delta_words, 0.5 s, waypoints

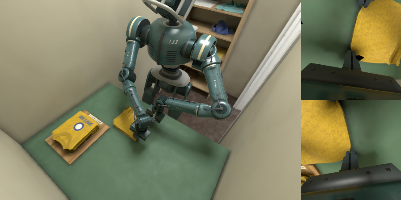R -50 833 466, -18 98 12, 80 21 -56, 2. L 27 830 574, -27 96 0, -80 -22 56, 2. Base. Camera 1633, 2 73 68, 100 -3 0

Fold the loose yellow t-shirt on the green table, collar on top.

R left 6 up 31 away 5 tipnear 3 cw 1 tipright 4 close 2 L left 6 up 31 away 4 tipnear 3 tipright 4 close 2 B500500500
